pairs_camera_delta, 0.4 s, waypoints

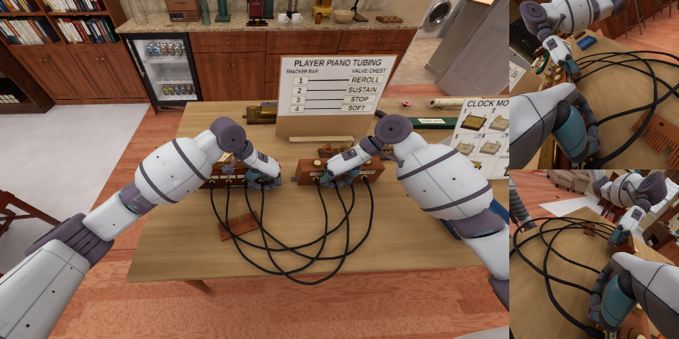R 287 59 684, 6 67 74, -100 5 3, 0, tips 25 45 133, 27 69 135, 9 56 79. L 29 67 678, -6 67 74, -100 1 -9, 0, tips 24 -43 134, 28 -68 135, 9 -56 79. Base. Head -8 50. Camera 1402, 0 -64 -77

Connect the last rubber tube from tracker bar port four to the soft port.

R: position x=+0 y=-4 z=+1 rotation rx=+13.1 ry=+1.3 rz=-2.6 thumb thumb_x=+3 thumb_y=+6 thumb_z=-2 index index_x=+2 index_y=-10 index_z=-6 middle middle_x=+0 middle_y=+0 middle_z=-1 | L: position x=+0 y=-4 z=+1 rotation rx=+12.7 ry=-2.1 rz=+3.2 thumb thumb_x=+1 thumb_y=-7 thumb_z=-3 index index_x=+2 index_y=+10 index_z=-7 middle middle_x=+0 middle_y=+0 middle_z=+0 | base forward=+0 left=+0 turn_left=+0.0
